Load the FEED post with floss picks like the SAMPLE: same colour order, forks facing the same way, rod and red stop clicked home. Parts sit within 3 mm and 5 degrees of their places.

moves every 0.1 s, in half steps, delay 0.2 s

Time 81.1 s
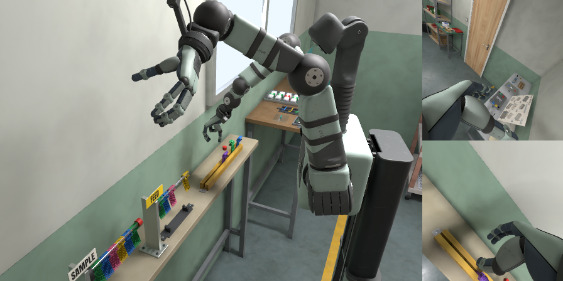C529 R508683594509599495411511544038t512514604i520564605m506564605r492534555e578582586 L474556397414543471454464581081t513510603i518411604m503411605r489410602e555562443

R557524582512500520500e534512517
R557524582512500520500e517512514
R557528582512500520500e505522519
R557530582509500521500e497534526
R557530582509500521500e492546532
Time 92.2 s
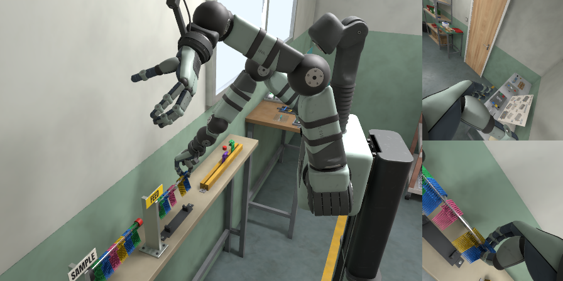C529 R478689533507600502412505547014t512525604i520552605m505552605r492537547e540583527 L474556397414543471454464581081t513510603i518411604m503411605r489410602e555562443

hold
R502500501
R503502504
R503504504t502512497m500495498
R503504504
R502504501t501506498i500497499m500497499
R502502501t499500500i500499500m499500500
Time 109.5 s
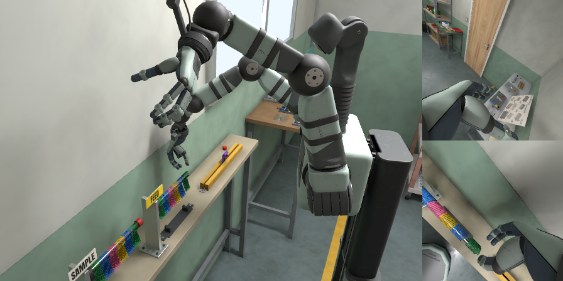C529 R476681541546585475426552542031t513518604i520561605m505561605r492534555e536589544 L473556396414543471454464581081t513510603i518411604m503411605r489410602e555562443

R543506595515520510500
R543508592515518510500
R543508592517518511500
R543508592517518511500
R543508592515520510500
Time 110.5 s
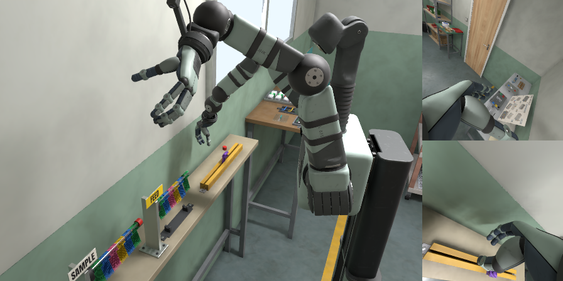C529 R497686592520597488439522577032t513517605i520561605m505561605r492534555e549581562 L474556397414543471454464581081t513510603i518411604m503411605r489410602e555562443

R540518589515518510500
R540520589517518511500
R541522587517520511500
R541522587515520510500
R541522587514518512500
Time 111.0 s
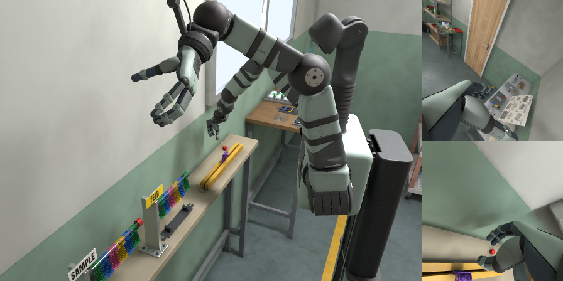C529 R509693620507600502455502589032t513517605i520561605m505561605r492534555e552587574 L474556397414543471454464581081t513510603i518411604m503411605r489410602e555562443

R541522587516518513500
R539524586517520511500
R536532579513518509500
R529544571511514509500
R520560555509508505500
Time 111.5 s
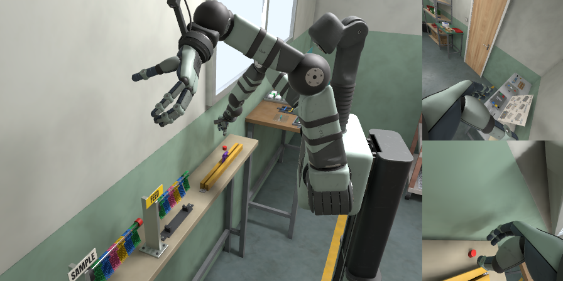C529 R519700645499599514472486595032t513517605i520561605m505561605r492534555e553597585 L474556397414543471454464581081t513510603i518411604m503411605r489410602e555562443

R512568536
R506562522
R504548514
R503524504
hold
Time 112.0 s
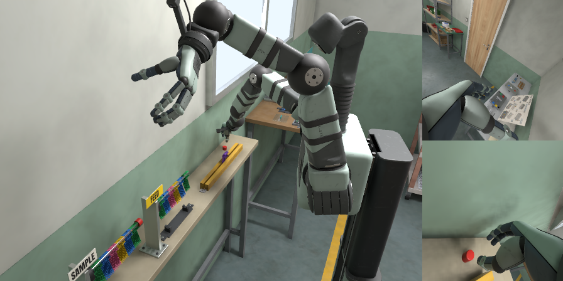C529 R522717655497598518476482595032t513517605i520561605m505561605r492534555e551614591 L474556397414543471454464581081t513510603i518411604m503411605r489410602e555562443

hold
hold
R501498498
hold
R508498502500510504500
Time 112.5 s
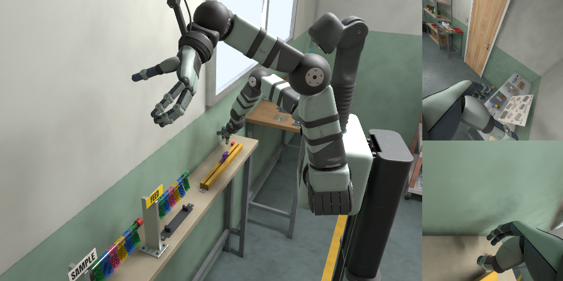C529 R522717655497598518476482595032t513517605i520561605m505561605r492534555e551615591 L474556397414543471454464581081t513510603i518411604m503411605r489410602e555562443

R521496512501526510500
R532494517502538513500
R534494521501544514500
R530498521503546515500
R526500519503546515500
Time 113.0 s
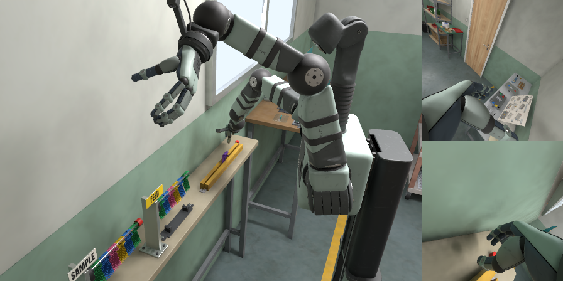C529 R527717660493598520503480598032t513517605i520561605m505561605r492534555e552617593 L474556397414543471454464581081t513510603i518411604m503411605r489410602e555562443

R521500516501544514500
R519500515502540513500
R515500510502528508500
R508498502502512505500
hold
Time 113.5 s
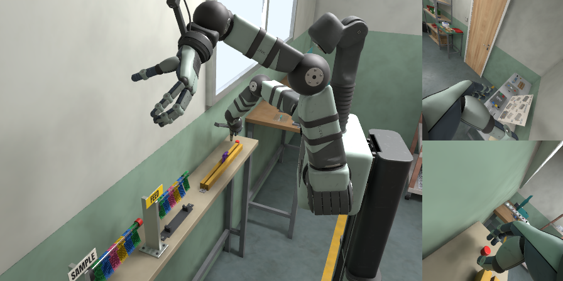C529 R532718664490596525539481590032t513517605i520561605m505561605r492534555e552623594 L474556397414543471454464581081t513510603i518411604m503411605r489410602e555562443

R500498496500500500500
R499498497
hold
hold
R515500510488496498500
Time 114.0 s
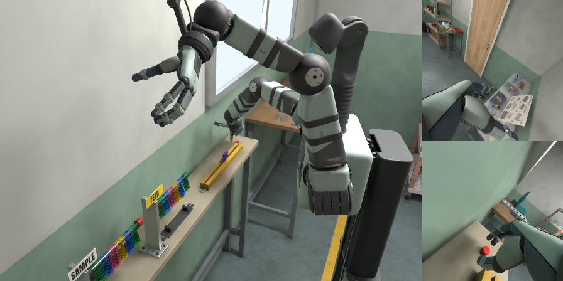C529 R533718665490596526542481589032t513517605i520561605m505561605r492534555e552624594 L474556397414543471454464581081t513510603i518411604m503411605r489410602e555562443

R528500524474494497500
R530500528471492498500
R528502524474494497500
R516500513485496498500
hold
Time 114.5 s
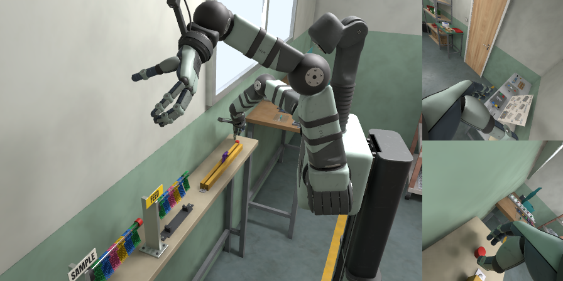C529 R537719669491599508538496592032t513517605i520561605m505561605r492534555e557623598 L474556397414543471454464581081t513510603i518411604m503411605r489410602e555562443

R502496496500500500500
R502496496
hold
hold
hold
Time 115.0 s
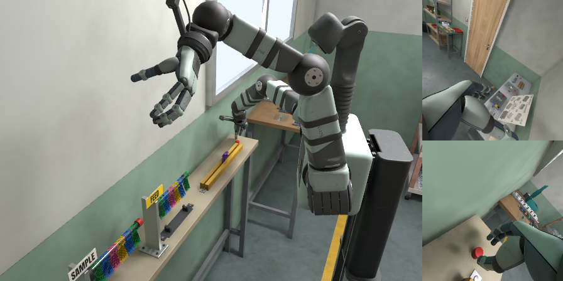C529 R539719670492600503537500593032t513517605i520561605m505561605r492534555e559624599 L473556397414543471454464581081t513510603i518411604m503411605r489410602e555562443

R504512497
R504524497499502502500
R504528497
R502524496
R502522496
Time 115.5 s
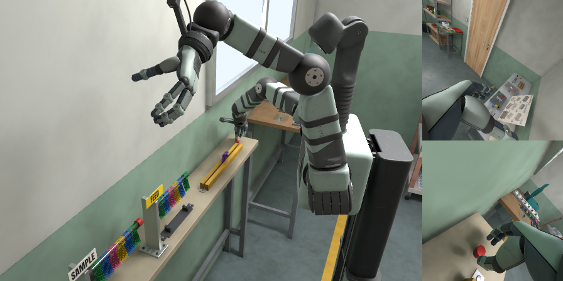C529 R539723671491600503538501593032t513517605i520561605m505561605r492534555e559628599 L474556397414543471454464581081t513510603i518411604m503411605r489410602e555562443

R502520496502500501500
hold
R501500498
hold
Rt500505500i500496500m500497500
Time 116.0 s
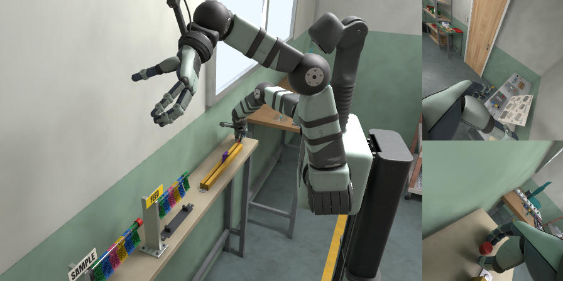C529 R539728671491599503538500593032t513517605i520561605m505561605r492534555e558632599 L474556397414543471454464581081t513510603i518411604m503411605r489410602e555562443

Rt500506500i500495500m500495500
Rt500506500i500495500
Rt500506500i500495500m500495500
Rt500505500i500495500m500495500
Rt500505500i500495500m500495500
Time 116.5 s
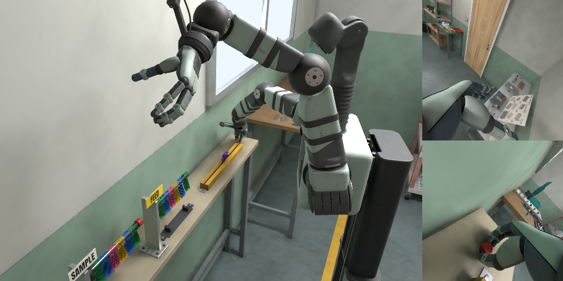C529 R539728671491599503538500593020t513523605i520556605m505556605r492534555e558632599 L474556397414543471454464581081t513510603i518411604m503411605r489410602e555562443

R502498496t500500499i499500500m500495500
Rt501508498i499497499m500498499
Rt501515495i499494498m500496498r500500498
Rt502520493i499491497m500494496
Rr500500498
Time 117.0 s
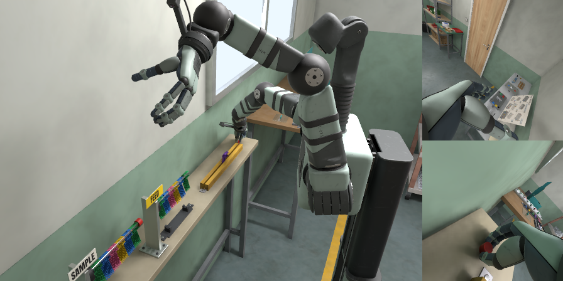C529 R539728670491599503538500593016t513525605i520554606m505553605r492534555e558632599 L474556397414543471454464581081t513510603i518411604m503411605r489410602e555562443

Rt501517494i498490497m500492497r500500498
Rr500500498
Rt501516495r500500498
hold
R502484496r500500498
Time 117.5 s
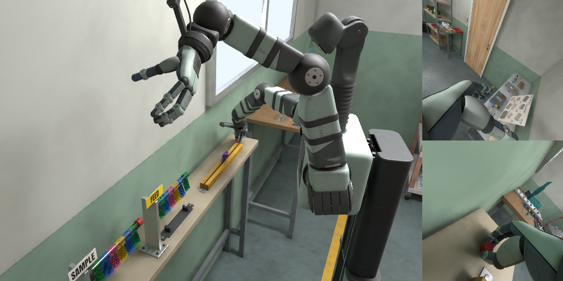C529 R539728670491599503538500593014t513527604i520554605m505553605r492534552e558632599 L474556397414543471454464581081t513510603i518411604m503411605r489410602e555562443

R502464496
R502442492
R502422485t502517494r500500498
R501410473499500502500
R501404462497498505500
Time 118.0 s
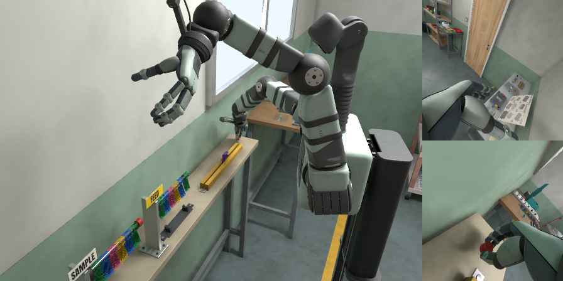C529 R539719670490599503538500593014t512526604i520553605m505553605r492534550e559625599 L474556397414543471454464581081t513510603i518411604m503411605r489410602e555562443

R502416442494492511500r500501499
R504440422489486519500
R506462407484484525500
R503476399481480531500e584446492
R503482396480480532500r499501499e562448479
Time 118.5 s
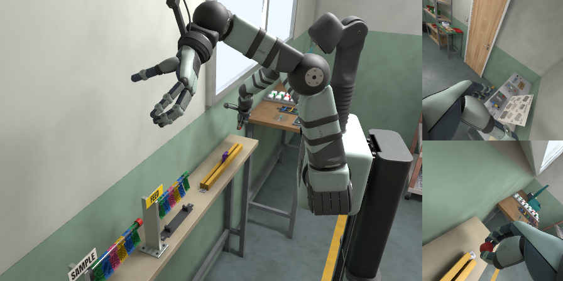C529 R539698651477597494529513595014t513526604i520553605m505553605r492535548e579598598 L474556397414543471454464581081t513510603i518411604m503411605r489410602e555562443

R502484394480480532500e539448471
R502484394480480532500e525454471
R501484395480478532500e517464473
R495486397482478533500e506478481
R487488399481478535500e496490491
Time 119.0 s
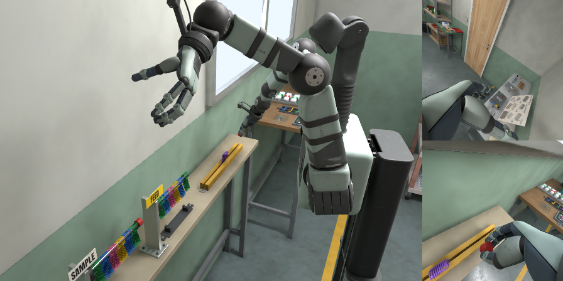C529 R538694622453583470502535594014t513526604i520553605m505553605r491536547e590585591 L474556397414543471454464581081t513510603i518411604m503411605r489410602e555562443

R479490402479478534500e487504502
R469490403479478534500e479518513
R457492403479478534500e470532522
R450494408479478534500e463546530
R443496413479478534500e458556531
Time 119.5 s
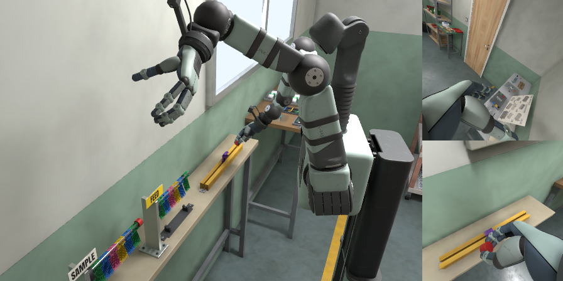C529 R530691595439557446471548583014t513526604i520553605m505553605r491536547e586587592 L474556397414543471454464581081t513510603i518411604m503411605r489410602e555562443

R435498419479478534500e466570536
R429500422479478534500e488582542
R427500425481480535500e502592542
R427502430482480533500e502598538
R430500436482480529500
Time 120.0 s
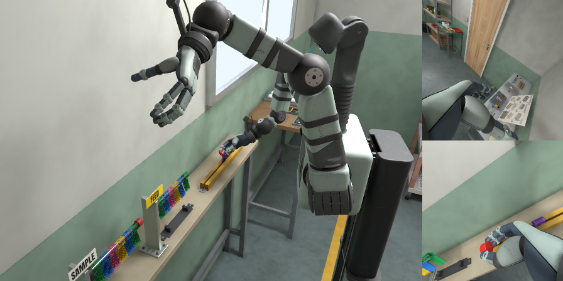C529 R512690572439524425440548564014t513526604i520553605m505553605r491536547e580607602 L474556397414543471454464581081t513510603i518411604m503411605r489410602e555562443

R433500440484482525500
R434500441485484526500
R434500441485484526500
R442502440487488520500
R455502441491492513500
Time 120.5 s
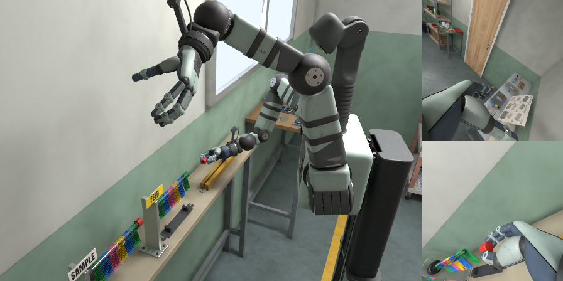C529 R494689556449497414420538546014t513526604i520553605m505553605r491536547e570629604 L474556397414543471454464581081t513510603i518411604m503411605r489410602e555562443

R468498446496496507500
R479498452
R490498469
R498498487500500500500
hold
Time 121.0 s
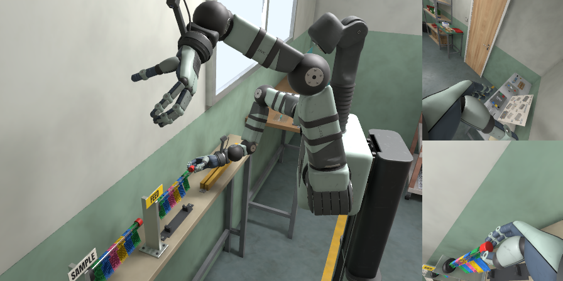C529 R485690544453490412416534541014t513526604i520553605m505553605r491536547e558635598 L474556397414543471454464581081t513510603i518411604m503411605r489410602e555562443

R501498498
hold
R498498495504500497500
R497498494509500496500
R495498493511500497500
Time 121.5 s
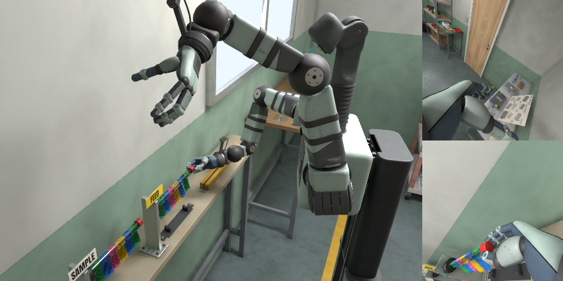C529 R485689543453491412416534541014t513526604i520553605m505553605r491536547e557635598 L474556397414543471454464581081t513510603i518411604m503411605r489410602e555562443

R496498491506502497500
R497500489
R498500492
R499500493
R499498493
